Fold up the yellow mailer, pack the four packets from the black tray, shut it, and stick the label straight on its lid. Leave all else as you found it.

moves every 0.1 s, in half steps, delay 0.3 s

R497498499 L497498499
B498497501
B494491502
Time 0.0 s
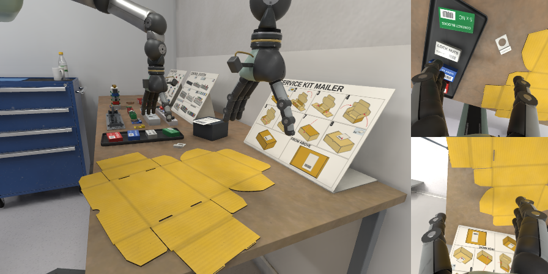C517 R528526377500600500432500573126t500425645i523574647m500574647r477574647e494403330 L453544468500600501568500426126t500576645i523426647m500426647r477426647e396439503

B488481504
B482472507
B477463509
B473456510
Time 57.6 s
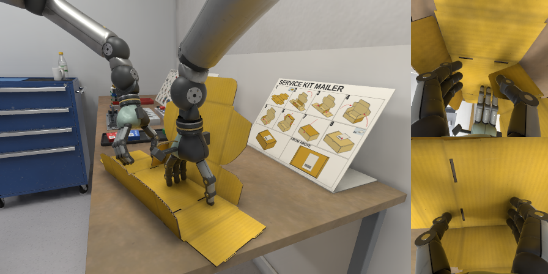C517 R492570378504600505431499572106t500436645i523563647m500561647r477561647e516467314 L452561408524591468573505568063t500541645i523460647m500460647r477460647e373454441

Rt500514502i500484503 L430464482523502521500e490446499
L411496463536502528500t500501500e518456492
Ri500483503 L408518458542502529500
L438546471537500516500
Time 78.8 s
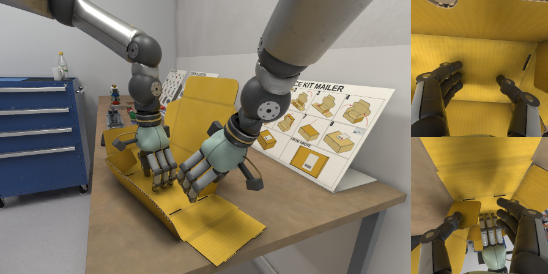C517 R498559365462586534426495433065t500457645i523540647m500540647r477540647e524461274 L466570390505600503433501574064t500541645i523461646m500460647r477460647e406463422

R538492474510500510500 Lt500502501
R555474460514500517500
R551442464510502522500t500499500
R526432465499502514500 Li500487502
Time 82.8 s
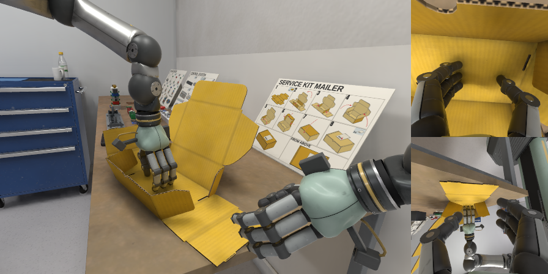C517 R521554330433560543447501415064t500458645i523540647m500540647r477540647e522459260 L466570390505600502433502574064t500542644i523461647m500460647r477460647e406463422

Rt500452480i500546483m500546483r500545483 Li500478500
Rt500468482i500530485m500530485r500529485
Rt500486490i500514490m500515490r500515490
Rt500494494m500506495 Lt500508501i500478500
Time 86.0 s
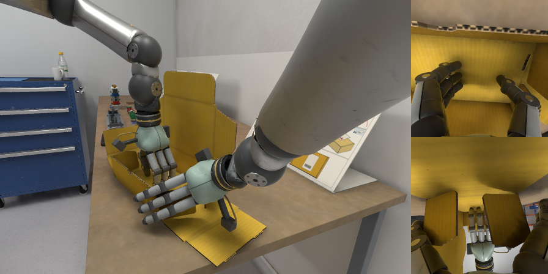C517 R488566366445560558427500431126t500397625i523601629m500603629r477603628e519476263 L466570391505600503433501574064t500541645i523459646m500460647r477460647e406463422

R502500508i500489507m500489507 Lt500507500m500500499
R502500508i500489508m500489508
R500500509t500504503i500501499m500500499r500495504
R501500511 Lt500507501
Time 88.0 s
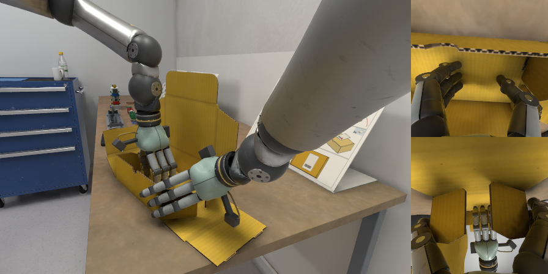C517 R490565368446560559427501432126t500405632i523589637m500589637r477600631e519476264 L466570391505600503433501574064t500542645i523460646m500460647r477460647e406463421

hold
Lt500506500
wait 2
L496494500
L493456499506498499500
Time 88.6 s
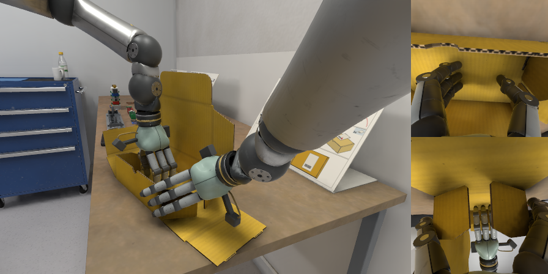C517 R490565368446560559426501432126t500405633i523589637m500590637r477601631e519476264 L466570391505600503433501574064t500542645i523460646m500460647r477460647e406463421

L491420500507498496500t500499500i500496499
Rr501495504 L482398505508498493500t500496500i500514500e486436519
Rt499502501r502496503 L473398513506498494500i500518500e473430526
Rt499502501r502497502 L465406524504500495500i500515499e465422527
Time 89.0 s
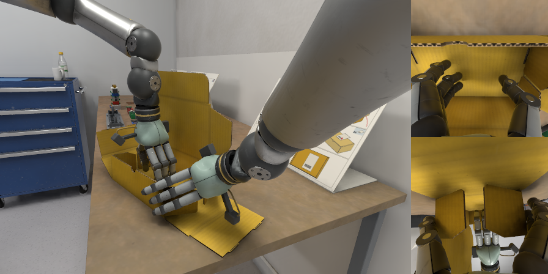C517 R490565369445560558427500431126t500409636i523589637m500586639r477596634e519476265 L466564391505600504432500574069t500547645i523439648m500460647r477460647e405461423

Rt499502501r503499501 L446428546502500495500i500509499e436428541
Rt498502501r503500500 L430448567497500495500e404448554
L421468581490502494500e377478559
L417484585486502492500e356508558
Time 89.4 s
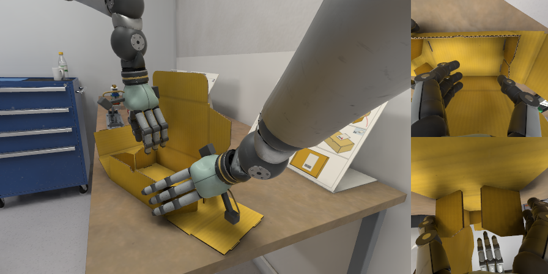C517 R490565369445560558428500431126t500409636i523589637m500586639r477595636e519476265 L460543395510599508432501574065t500543645i523457647m500460647r477460647e399446429

Rr500496503 L425500583475502484500
L436510577464504477500
L446516571457504472500
Rt500503502r500497502 L454520565454504471500
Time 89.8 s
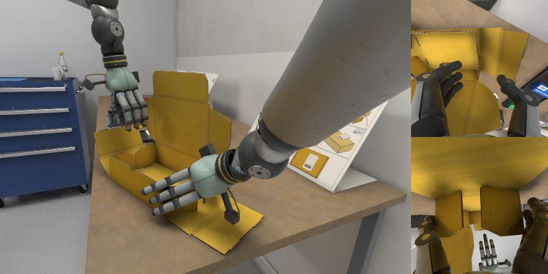C517 R490565369445560558428500431126t500409636i523589637m500586639r477597634e519476265 L443537413516599500433511574065t500543645i523459647m500460647r477460647e373440441

L455530567457504472500
Rr500498502 L455540567463502475500
L464552550471500482500
L478558531481500490500
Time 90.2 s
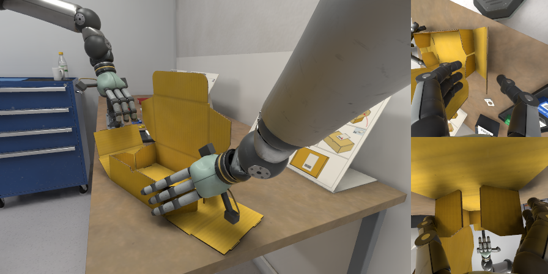C517 R490565369445560558428500431126t500409636i523589637m500586639r477596635e519476265 L432541428535588469441547566065t500543645i523459647m500460647r477460647e338450444

L501556502490500494500e524528502
L519550480494500494500
L517532477
hold
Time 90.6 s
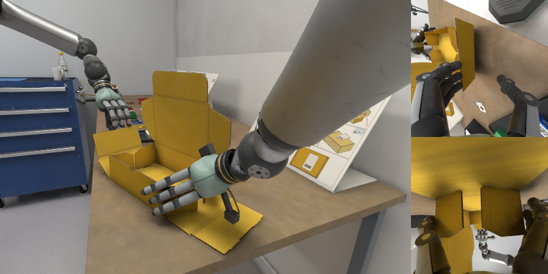C517 R490565369445560558428500431126t500409636i523589637m500586639r477597634e519476265 L426552437544576452448565556065t500543645i523459647m500460647r477460647e331458443

hold
hold
hold
hold
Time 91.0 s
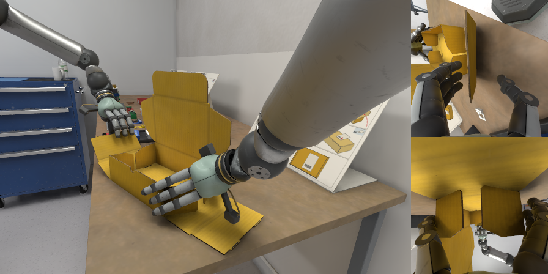C517 R490565369445560558428500431126t500410636i523589637m500586639r477597634e519476265 L429558434546574451450567554065t500543645i523459647m500460647r477460647e334462443

hold
L497498499
L496498500
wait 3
L502480478500490500500
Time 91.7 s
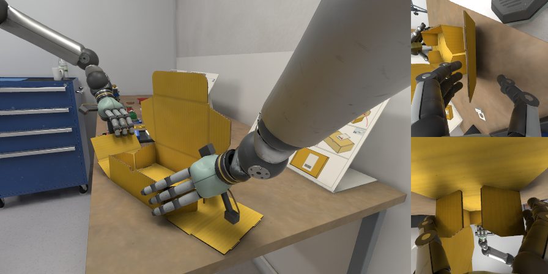C517 R490565369445560558428500431126t500410636i523589637m500586639r477597634e519476265 L428557434546574451449567555065t500543645i523459647m500460647r477460647e334462443

L499458462500480500500
L478442473500484500500
L459440500
L442468528
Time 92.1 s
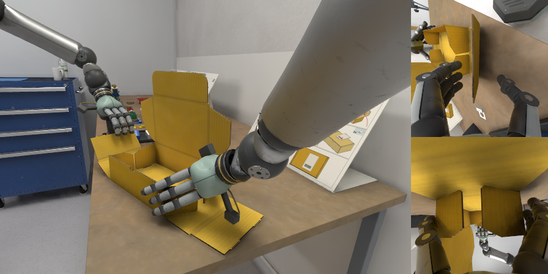C517 R490565369445560558428500431126t500410636i523589637m500586639r477597634e519476265 L429555431548574453447567552065t500543645i523459647m500460647r477460647e332462443

L436506541
L458544528
L488564507
L503546496
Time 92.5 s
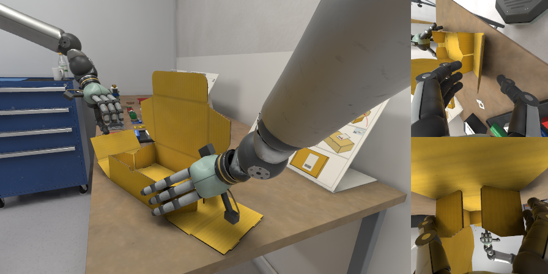C517 R490565369445560558428500431126t500410636i523589637m500586639r477597634e519476265 L419546433550574456444567549065t500543645i523459647m500460647r477460647e319458440

hold
hold
hold
L501518493506498506500e515500506
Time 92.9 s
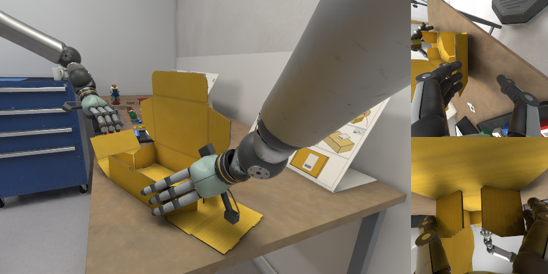C517 R490565369445560558428500431126t500410636i523589637m500586639r477597634e519476265 L416556436550574455444567549065t500543645i523459647m500460647r477460647e319461439

L506534485509498511500e524504507
L522522474505498504500e524508507
L535498464497500495500
L536476466493500492500
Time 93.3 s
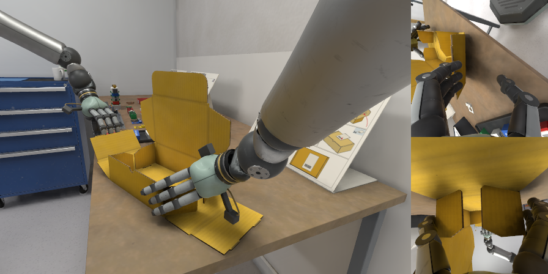C517 R490565369445560558428501431126t500410636i523589637m500586639r477597634e519476265 L416559435548577458442564550065t500543645i523459647m500460647r477460647e320461440

L534462467494500494500
L533458468497500495500
L534460467497500495500
L538468465494500494500
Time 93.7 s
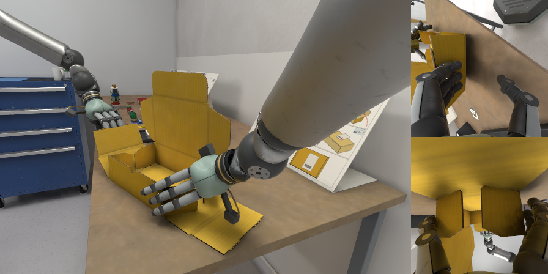C517 R490565369445560558428501431126t500410637i523589637m500586639r477597634e519476265 L423558428550575456443566549065t500543645i523460647m500460647r477460647e324463440

L541480463492500491500
L542490460493500492500
L544496459494500494500
L546500458e538510506
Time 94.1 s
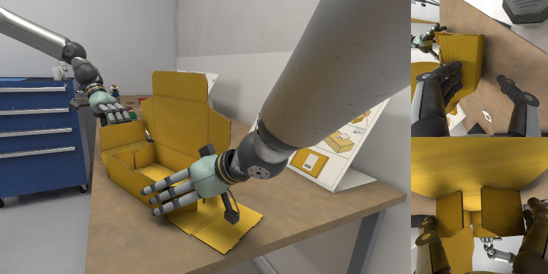C517 R490565369445560558428501431126t500410637i523589637m500586639r477597634e519476265 L431550421553571454446570547064t500543645i523460647m500460647r477460647e325462441

L545508457m500499499
L542514460507500508500
L538520465518500520500
L534520470530500534500m500499500
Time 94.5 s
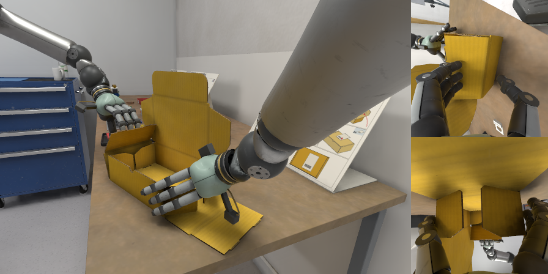C517 R490565369445560558428501431126t500410637i523589637m500586639r477597634e519476265 L442550412556568452449574544064t500543645i523460647m500461647r477460647e331465442

L525518475534500541500
L513508486524500526500
L502502495510500510500
L496500500
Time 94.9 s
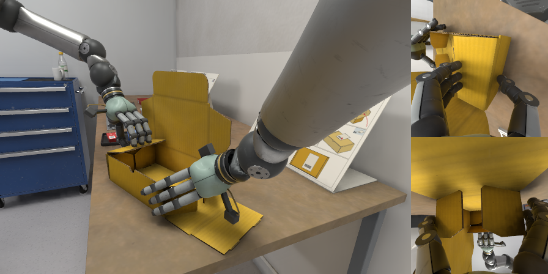C517 R490565369445560558428500431126t500410637i523589637m500586639r477597634e519476265 L449554406543583463437556554065t500543645i523460647m500459646r477460647e347465444

hold
L497500499t500498499i500502500m500502500r500502500
L496502493507502501500t500495500i500506500m500505501r500506500
L493504488514502501500t500492500i500509500m500509500r500509500
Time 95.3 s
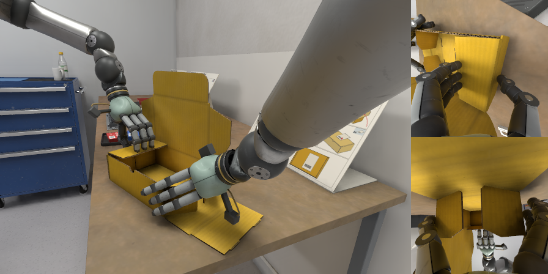C517 R490565369445560558428500431126t500410636i523589637m500586639r477597634e519476265 L450555405536588469433547558066t500543645i523459647m500459646r477459647e356463444

L489504488516500500500t500498500i500512500m500511500r500511500
L487504489512498498500t500495500i500502500m500502500r500502500e504494500
L488506491512498498500t500495499
L486504492514500497500
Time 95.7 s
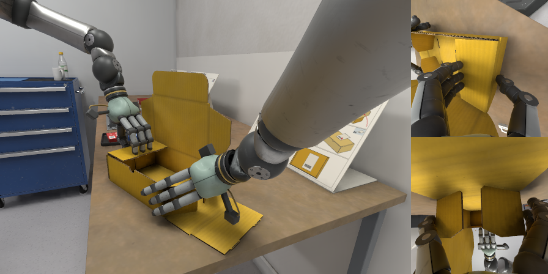C517 R490565369445560558428500431126t500410637i523589637m500586639r477597634e519476265 L450555403535590475434543561057t500539645i523463647m500465647r477465647e358462444

L485506490515500498500
L488508491515498503500
L491510491517498506500
L492510493519498505500
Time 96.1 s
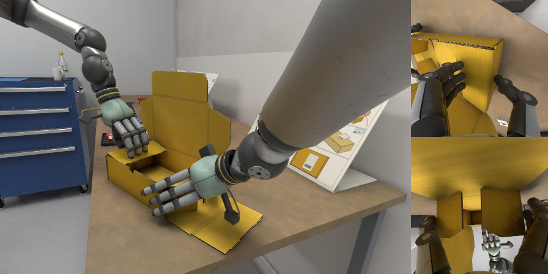C517 R490565369445560558428500431126t500410637i523589637m500586639r477597634e519476265 L447556402537591484434538565053t500536645i523463647m500466647r477466647e358461444

hold
hold
Lt500496500i500506500m500503500r500503500
L498500501501500502500
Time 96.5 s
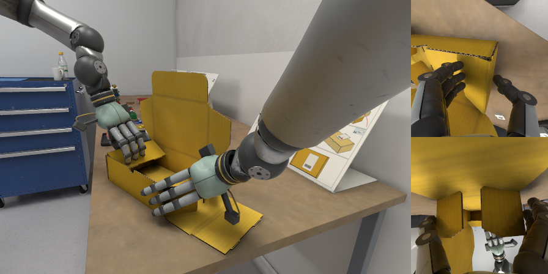C517 R490565369445560558428500431126t500410637i523589637m500586639r477597634e519476265 L446558400535594496432528568052t500535644i523463647m500465647r477465647e363462443

Lt500496500m500503500r500503500
Lt500496499i500506499m500504499r500504499
Li500506499
Lt500496499i500507499
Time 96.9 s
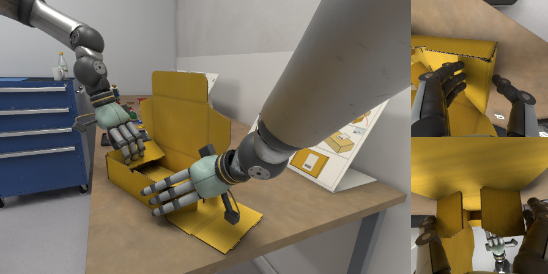C517 R490565369445560558428500431126t500410637i523589637m500586639r477597634e519476265 L446559400534594497431527568047t500532644i523464647m500467647r477468647e364462443

Lm500502500r500502500
hold
Lt500496500
Lm500501500r500501500
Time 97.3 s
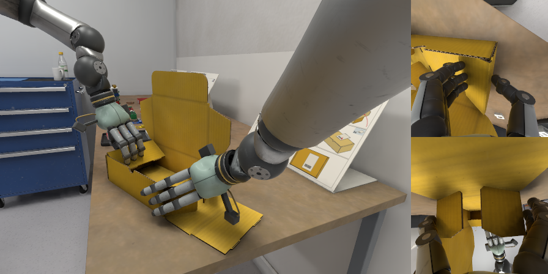C517 R490565369445560558428500431126t500410637i523589637m500586639r477597634e519476265 L446559401534594497431527568042t500531644i523466647m500470646r477471646e364461443

Lm500501500
Li500506500r500501500
L496500497502500499500t500496499m500502500
L494506494505498502500r500501500
L491510491511496503500t500495499i500505499r500501500
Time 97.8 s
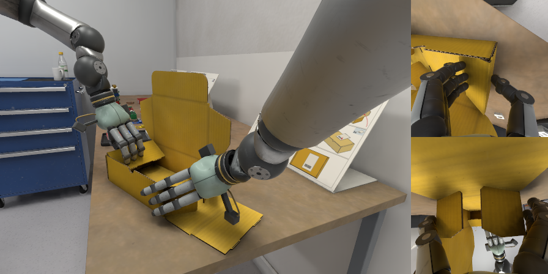C517 R490565369445560558428500431126t500410637i523589637m500586639r477597634e519476265 L446559401534594497431527568041t500530644i523467647m500472646r477472646e364461443

L489512492514496504500i500505499r500502500
L490514494512496505500m500501500
L492514498509498504500t500497500
L492512502507500501500t500497500i500503500m500502500r500501500
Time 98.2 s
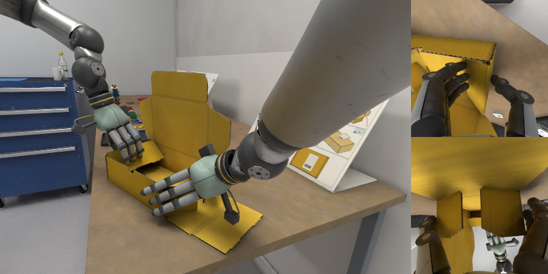C517 R490565369445560558428500431126t500410637i523589637m500586639r477597634e519476265 L445560400533594501430524567037t500529644i523469647m500473646r477473646e367462442

L490510503t500497500i500503500r500501500
L491508505501500497500i500504500m500502500r500502500
L493504504498500497500t500498500i500504500m500502500r500502500
L491504505497502495500t500497500i500504500m500502500r500503500
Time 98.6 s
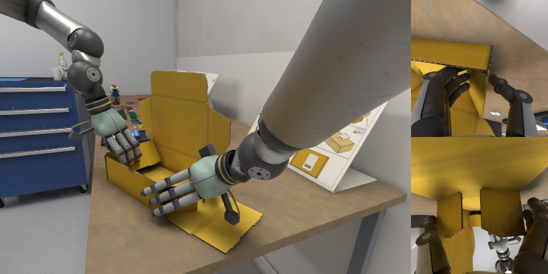C517 R490565369445560558428500431126t500411637i523589637m500586639r477597634e519476265 L444562400531595508428517568033t500526644i523472646m500474646r477475646e371463441

L491502505494502494500t500496500i500505500m500503500r500503500
L491500505494502494500t500496499i500506499m500504500r500503500
L495498503t500495499i500506499m500504500r500503500
Rr500497502 Lt500494498i500507498m500505499r500504499
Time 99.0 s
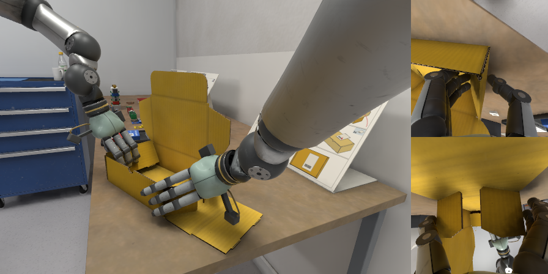C517 R490565369445560558428500431126t500411637i523589637m500586639r477597634e519476265 L442564401533594507429520568029t500523644i523473646m500476646r477477646e367464442

Rr500496502 Lt500493498i500507498r500504499
R497496499500500500500r500496503 Lt500492498i500508499m500505499
R496492500r500497502 L499500503t500491498i500508499r500503500
R497490502 L500500504t500490497i500508498m500506498
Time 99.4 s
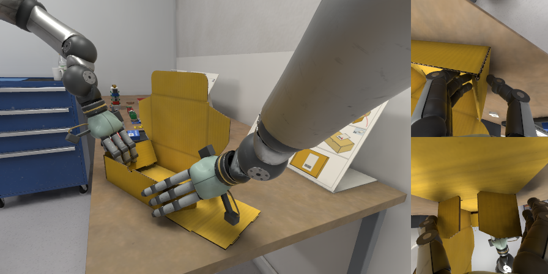C517 R490566369445560558428501431126t500412638i523589637m500586639r477595636e519476265 L441564401536593505430523568025t500521644i523475647m500479646r477480646e363465442

R497494502 Lt500489496i500509497m500507498r500504499
Lt500489496i500510497r500505499
Lt500488496m500507498
L500498500t500487496i500510498m500507498
